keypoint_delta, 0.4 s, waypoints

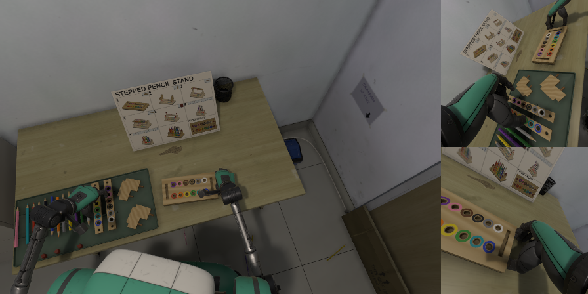R -3 1168 388, -13 99 -1, -7 0 100, 53, tips 12 16 124, 19 85 125, 4 83 125, -12 87 122, -27 87 110. L -433 1018 265, -1 100 0, -47 0 -88, 44, tips 15 -6 125, 15 -86 125, 6 -44 74, -10 -40 66, -22 -39 60. Base. Camera 1937, 1 90 44, 100 -1 0

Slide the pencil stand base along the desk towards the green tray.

R498498499499500493497501505t503495500i501500500m500502500r500500500l500502500 L499501502503500503499500495t500500500i500500500m500500501r500500500l500500500 B500499500
